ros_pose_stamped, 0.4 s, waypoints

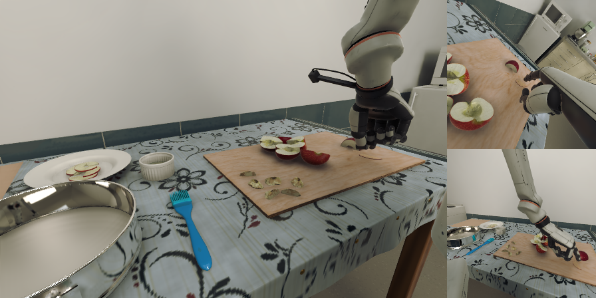R 158 -477 42, 0 0 -100, -56 -83 0, 0, tips 28 99 148, 32 167 168, 9 63 104, -14 57 92, -30 55 83. Camera 338 154 273, 29 -89 -35, -95 -30 -2
pose: {position: {x: 0.1579, y: -0.4774, z: 0.0423}, orientation: {x: -0.956, y: 0.293, z: 0.000, w: 0.002}}
gripper: {position: 0.0000}
thumb: {thumb_x: 0.0277, thumb_y: 0.0988, thumb_z: 0.1478}
index: {index_x: 0.0318, index_y: 0.1674, index_z: 0.1682}
middle: {middle_x: 0.0089, middle_y: 0.0633, middle_z: 0.1039}
ring: {ring_x: -0.0143, ring_y: 0.0570, ring_z: 0.0920}
little: {little_x: -0.0304, little_y: 0.0553, little_z: 0.0830}

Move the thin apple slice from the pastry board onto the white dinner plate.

pose: {position: {x: 0.1468, y: -0.4960, z: 0.0446}, orientation: {x: -0.956, y: 0.293, z: 0.000, w: 0.002}}
gripper: {position: 0.0348}
thumb: {thumb_x: 0.0237, thumb_y: 0.0368, thumb_z: 0.1548}
index: {index_x: 0.0213, index_y: 0.1227, index_z: 0.1782}
middle: {middle_x: 0.0089, middle_y: 0.0623, middle_z: 0.1059}
ring: {ring_x: -0.0143, ring_y: 0.0570, ring_z: 0.0940}
little: {little_x: -0.0304, little_y: 0.0553, little_z: 0.0850}
